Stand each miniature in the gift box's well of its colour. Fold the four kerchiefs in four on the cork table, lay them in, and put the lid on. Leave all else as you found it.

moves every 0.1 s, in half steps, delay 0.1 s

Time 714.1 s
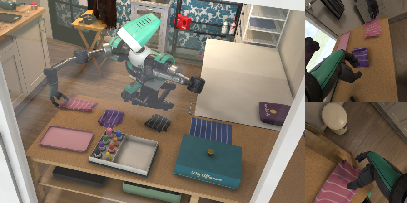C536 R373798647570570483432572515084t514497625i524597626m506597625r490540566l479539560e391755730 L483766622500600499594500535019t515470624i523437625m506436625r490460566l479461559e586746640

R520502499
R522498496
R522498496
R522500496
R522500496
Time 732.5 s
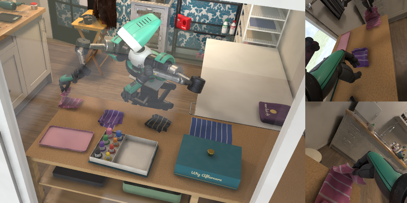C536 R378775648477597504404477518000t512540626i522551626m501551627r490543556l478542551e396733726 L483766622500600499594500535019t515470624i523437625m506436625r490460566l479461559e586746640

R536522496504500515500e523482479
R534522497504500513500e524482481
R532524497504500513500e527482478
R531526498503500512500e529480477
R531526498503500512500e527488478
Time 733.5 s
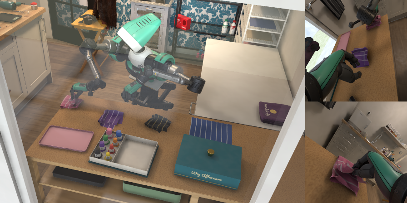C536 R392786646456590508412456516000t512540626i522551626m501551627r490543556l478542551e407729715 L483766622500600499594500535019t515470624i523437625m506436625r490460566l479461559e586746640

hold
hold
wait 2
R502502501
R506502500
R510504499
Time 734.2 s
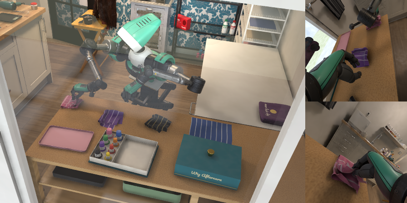C536 R393787646456589508412455516000t512540626i522551626m501551627r490543556l478542551e408729714 L483766622500600499594500535019t515470624i523437625m506436625r490460566l479461559e586746640

R508502500
hold
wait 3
R504498499
R506498500t505519493i499491496m504492494r500499502l500500501
R508496500t504504497i502504500m504500497r500499504l500499503
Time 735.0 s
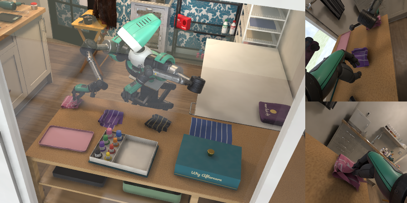C536 R394787646456589508412455516000t512540626i522551626m501551627r490543556l478542551e408730714 L483766622500600499594500535019t515470624i523437625m506436625r490460566l479461559e586746640

R508496500t503494498i502511501m504508498r500498508l501497506
R510494499t502492498i500510499m502510499r500499505l501498507
R512496499t500491500i500507499m502509500
R516496498t500495500i500502499m501504500r500500502l500500502
R520496497r500500502l500500501
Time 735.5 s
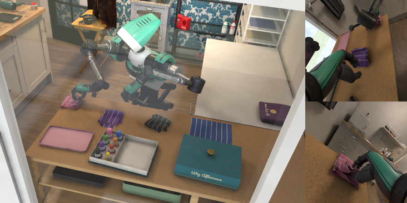C536 R397787646456589508412455516013t515533624i524562625m506561625r490541563l479539558e409729713 L483766622500600499594500535019t515470624i523437625m506436625r490460566l479461559e586746640

R520498497t500500501i500499500m500499500r500500502
R520498497r500500502
R518500497t500501500
R516498498
R508500500
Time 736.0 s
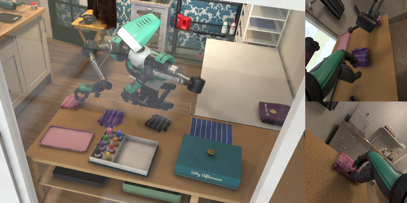C536 R401786645456589508412455516014t515532625i524561625m507561625r490540566l478539559e411730711 L483766622500600499594500535019t515470624i523437625m506436625r490460566l479461559e586746640

hold
R501500502501500502500
hold
hold
hold
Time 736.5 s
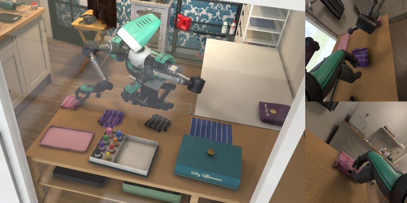C536 R403786645455589508412454516014t515533624i524561625m507561625r490540566l478539559e412730711 L483766622500600499594500535019t515470624i523437625m506436625r490460566l479461559e586746640

R500488500498498494500
R499478498498494486500e488480518
R496466495497490482500
R494462493499488480500
R490466493499482480500
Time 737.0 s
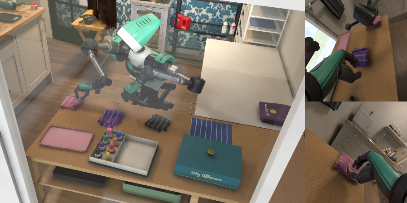C536 R402782644463593505408463512014t515533624i524561625m507561625r490540566l478539559e410727713 L483766622500600499594500535019t515470624i523437625m506436625r490460566l479461559e586746640

R486476494500478479500
R484480494501474481500
R484480494501474481500
R484480494501472481500
R483480492503474481500
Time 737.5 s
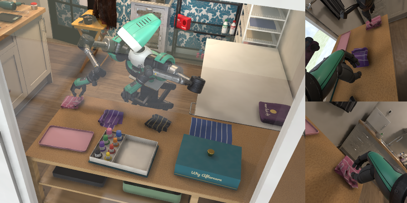C536 R399776642479598500402479493014t515533624i524561625m507561625r490540566l478539559e403724722 L483766622500600499594500535019t515470624i523437625m506436625r490460566l479461559e586746640

R481478491503474481500
R481478491501474481500e479498531
R481480493502476483500e485494527
R484482494502480485500e487500520
R488484495501484487500e488502518
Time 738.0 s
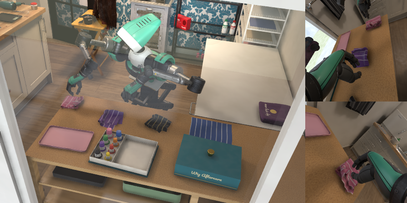C536 R395772640495600500404495471014t515533624i524561625m507561625r490540566l478539559e398724730 L483766622500600499594500535019t515470624i523437625m506436625r490460566l479461559e586746640

R493492496500488492500
hold
R498498499
hold
hold
hold
